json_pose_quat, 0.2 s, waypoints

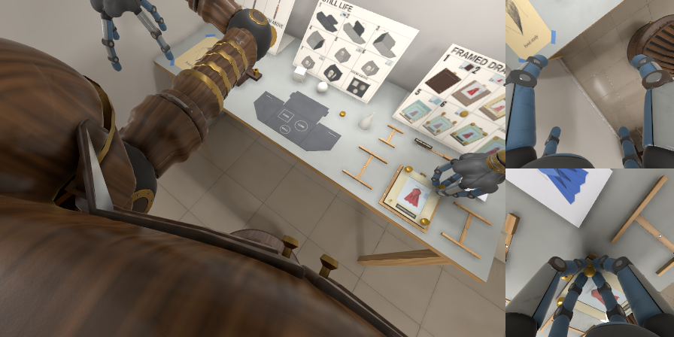R 637 -468 38, 0 0 -100, -92 39 1, 20, tips 0 -20 180, 20 -1 180, 0 19 180, -20 1 180. L 501 639 317, 0 0 -100, 0 -100 0, 195, tips 0 110 179, 110 0 179, 0 -110 179, -110 0 179. Base. Camera 92 27 742, 38 20 -90, 45 -89 0
{"right": {"position": [0.637, -0.468, 0.038], "rotation": [0.000, 0.550, -0.835, -0.003], "gripper": 0.020, "thumb": [0.000, -0.020, 0.180], "index": [0.020, -0.001, 0.180], "middle": [0.000, 0.019, 0.180], "ring": [-0.020, 0.001, 0.180]}, "left": {"position": [0.501, 0.639, 0.317], "rotation": [0.000, 1.000, 0.000, -0.001], "gripper": 0.195, "thumb": [0.000, 0.110, 0.179], "index": [0.110, 0.000, 0.179], "middle": [0.000, -0.110, 0.179], "ring": [-0.110, 0.000, 0.179]}, "base": [0.000, 0.000, 0.000]}

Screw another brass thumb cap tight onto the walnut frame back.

{"right": {"rotation": [0.000, 0.012, -1.000, -0.002], "gripper": 0.003, "thumb": [0.000, -0.009, 0.173], "index": [0.005, 0.000, 0.170], "middle": [0.000, 0.003, 0.170], "ring": [-0.001, 0.000, 0.170]}, "left": {"position": [0.501, 0.639, 0.318]}, "base": [0.000, 0.000, -0.001]}
